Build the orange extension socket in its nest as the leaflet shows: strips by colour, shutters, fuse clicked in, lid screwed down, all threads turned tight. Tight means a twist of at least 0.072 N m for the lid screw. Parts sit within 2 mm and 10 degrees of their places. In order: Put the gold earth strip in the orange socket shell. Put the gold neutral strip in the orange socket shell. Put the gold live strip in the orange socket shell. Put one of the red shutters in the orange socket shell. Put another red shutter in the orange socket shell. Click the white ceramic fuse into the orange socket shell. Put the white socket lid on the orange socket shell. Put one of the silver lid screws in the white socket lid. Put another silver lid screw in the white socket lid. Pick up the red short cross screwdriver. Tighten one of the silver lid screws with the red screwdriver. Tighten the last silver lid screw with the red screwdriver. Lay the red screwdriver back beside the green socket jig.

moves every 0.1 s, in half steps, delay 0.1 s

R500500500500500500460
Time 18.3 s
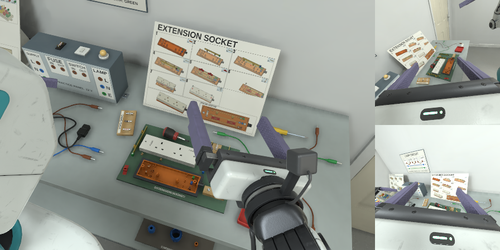C551 R522598336484524596594534507128e564648254 L427630367591536518517505402128e330671342

R498506514500500500460 L499498506499496506500
R495518538500500500460 L497496517496490512500
R490532561497500500460 L495496528492484520500
R481546580496502498460 L491496536490478527500
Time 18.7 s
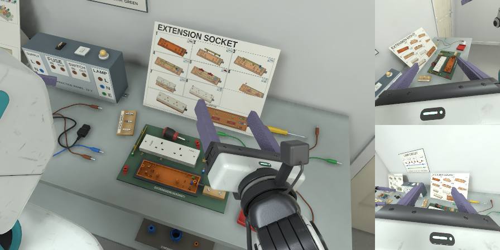C551 R521602343484525595594534507075e564648255 L427629371586545523524504403128e327661346

R474556587495504496460e498492536 L485498538488472531500
R470560585491504494460e497498561 L478502535483470532500
R465564582488504494473 L476516529482470530500
R460568578487506495500 L475536520482472530500
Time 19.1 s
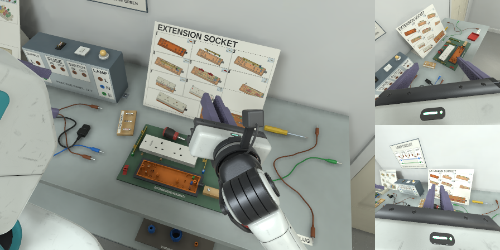C551 R514615362488532594595530502007e564648267 L423631378567567533544501410128e327642356

R455570574485506493500 L479548512486478522500
R454572570484506492500 L487550506492488513500
R450574565483508493500 L494540502
R451576562480508492500
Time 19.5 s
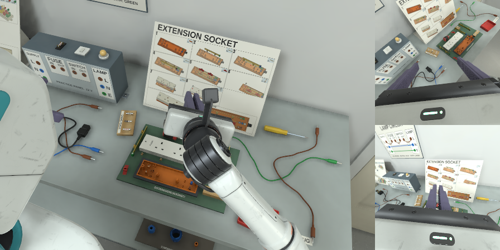C551 R504631378495544590597525494007e556650287 L420641380554577534553500415128e328641356

R449578559480508492500
R448580554480508492500
R444582549479508491500
R443582543477508492500
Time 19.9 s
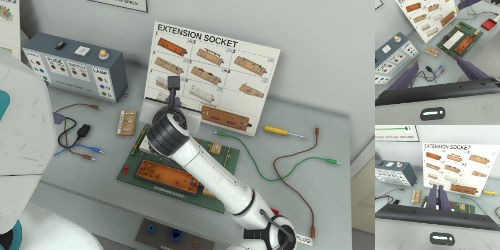C551 R493649390503558581597517484007e544652304 L420641380554576534553500415128e328641356

R442584539477508492500e441492559
R441586535477508492500e445480554
R441586527477510495500e447472550
R441588520477508495500e444480545
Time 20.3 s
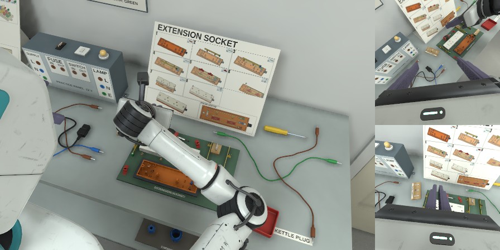C551 R480668398512571569597508475007e532648316 L419641380554576534553500415128e328641356

R442592512479508495500e443488538
R446598504480508497500e446502528
R459584495486504498500e457518516
R475566486492502499500
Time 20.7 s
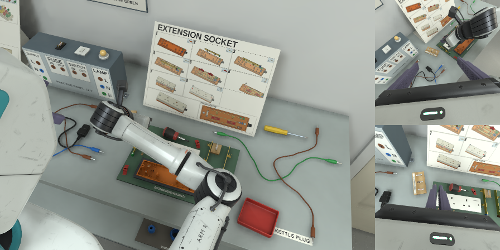C551 R469688399518580557595500470007e520649323 L419641380555576534553500415128e328641356

R488540486 L502500499
R495516493
hold
hold
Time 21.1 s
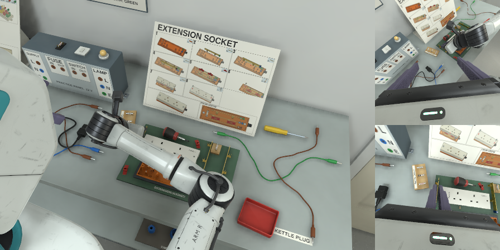C551 R467693397518580556595500469007e519652322 L420641380555576534553500415128e328641356

R501506502498498501500
R501514504
R502518503
R500516500
R500514500
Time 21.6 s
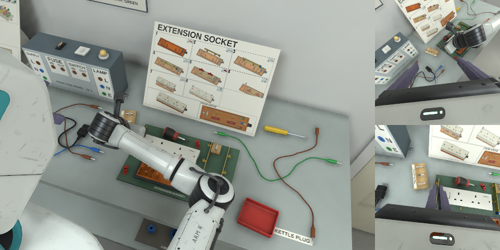C551 R467696398518581556595500470007e519653322 L420641380555576534553500415128e328641356

R500514500
R503508500
R504502499
hold
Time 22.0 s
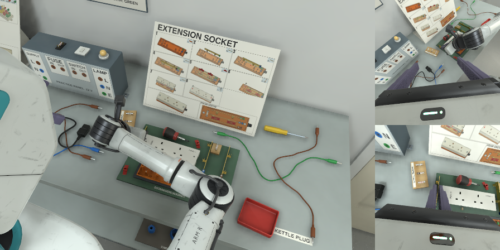C551 R468698398518581556595500470007e519654321 L420641380555576534553500415128e328641356

R502500499
R502506499
R502512499
hold
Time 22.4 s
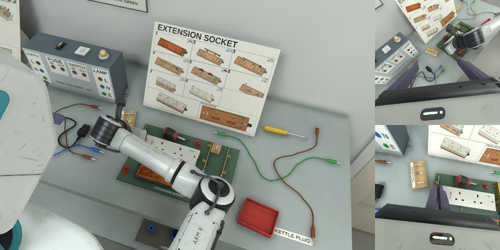C551 R468699398518581556595500470007e520654321 L420641380555576534553500415128e328641356

hold
R500502500500500500493
hold
hold
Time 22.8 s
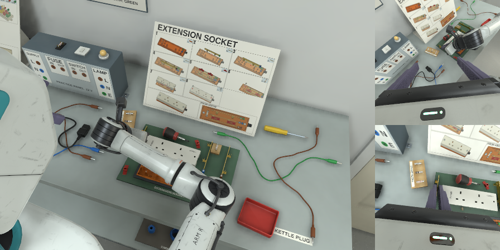C551 R468700398518581556595500470001e520655321 L420641380555576534553500415128e328641356

hold
hold
hold
R500488500
R500474500
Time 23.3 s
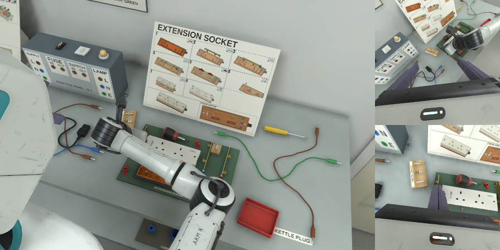C551 R468700398518581556595500470000e520654321 L420641380555576534553500415128e328641356

R500464500
R500458500500498500500
R506464491500486500500
R516476481500474500500
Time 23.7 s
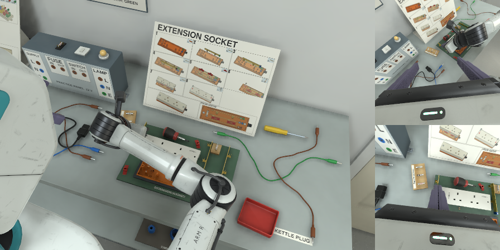C551 R468692397516581556596500472000e522651321 L420641380555576534553500415128e328641356

R525484473500458500500
R530488466500446500500
R533492460498442501500
R533494460498442501500
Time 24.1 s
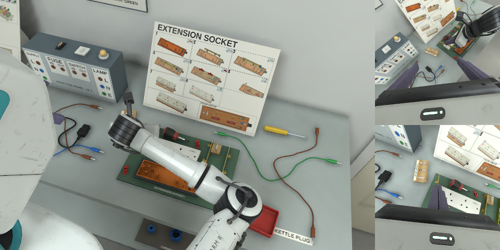C551 R474688391497581559600500506000e540649309 L420641380555576534553500415128e328641356

R531498461500442500500
R531500461500442500500
R531500461498440501500
R532500462498440501500
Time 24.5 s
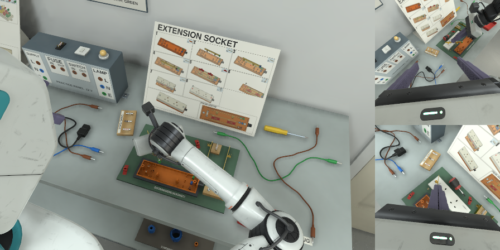C551 R481688382472581552588500548000e554647294 L420641380555576534553500415128e328641356

R534504461500440500500
R533506460500440500500
R531510461500442500500
R529514462500444500500
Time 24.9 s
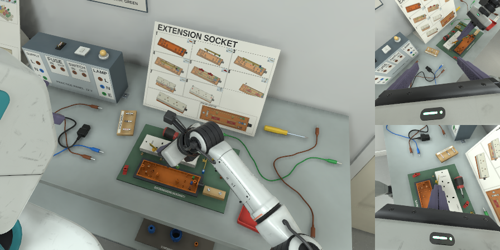C551 R488688373452581534558500581000e558647286 L420641380555576534553500415128e328641356

R524520468499454498500
R515522480500468500500
R507514490500482500500
R502506496
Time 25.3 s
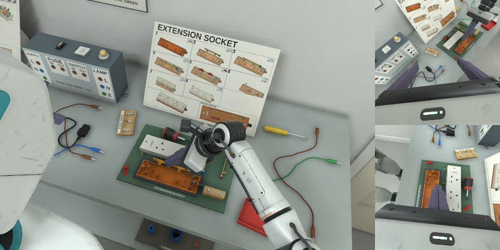C551 R493693367444580518531500595000e558648285 L420641380555576534553500415128e328641356

hold
hold
hold
R500512500
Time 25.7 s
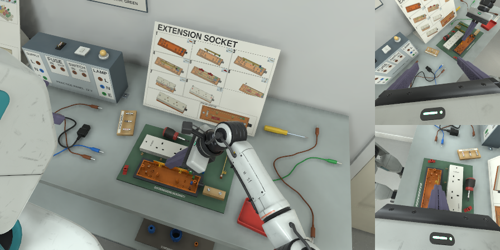C551 R493693367444581518530500595000e558648286 L420641380555576534553500415128e328641356

R500522500
R500522500
R500516500
R499514498
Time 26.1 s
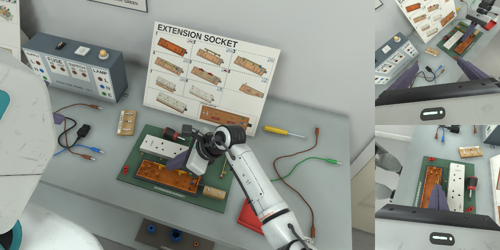C551 R493697367444581518530500595000e557650285 L420641380555576534553500415128e328641356

R500512500
R500506500
hold
hold
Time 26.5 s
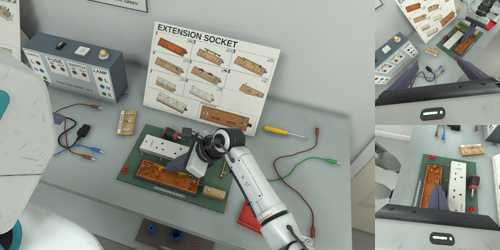C551 R492699367444581518530500595000e557651285 L420641380555576534553500415128e328641356

hold
R500500500500500500510
R500500500500500500509
hold
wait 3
